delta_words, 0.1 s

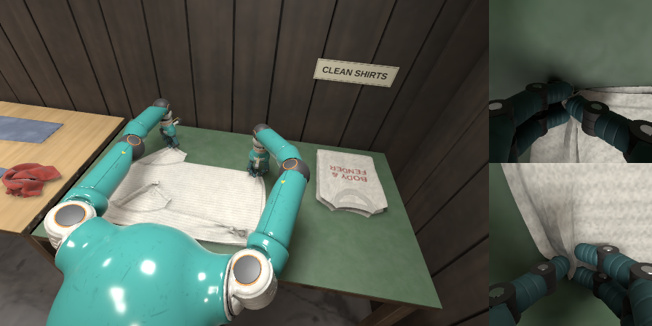R 102 834 808, 1 100 1, -99 1 15, 2, tips 0 -9 146, 12 12 147, -12 9 147. L -321 837 982, 5 100 5, 75 0 -66, 0, tips 0 5 141, 12 -7 144, -12 -7 144. Base. Camera 1652, 3 69 72, 100 -5 0

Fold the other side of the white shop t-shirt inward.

R left 1 down 5 tipaway 0 close 2t500501500i500495500m500493500 L right 1 down 4 away 1 tipaway 0t500480488i500518491m500518492 B500500500
